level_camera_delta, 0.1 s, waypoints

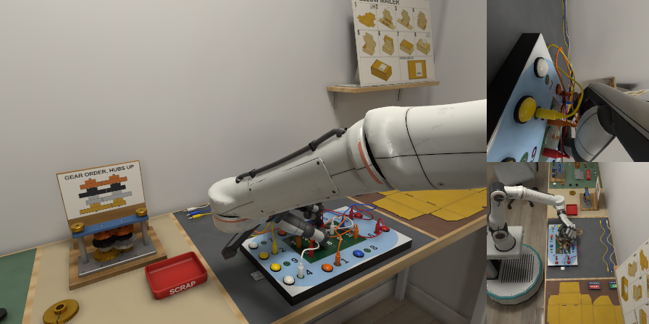R 184 373 607, 83 56 5, 2 -12 99, 4, tips 25 49 155, 25 86 157, 9 62 105, -14 57 92, -31 57 80. Base. Camera 419, -1 31 95, 100 3 0

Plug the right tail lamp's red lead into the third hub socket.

R504495500501500501501t500500500i500500500m500500501r500500501l500500503 B501500500
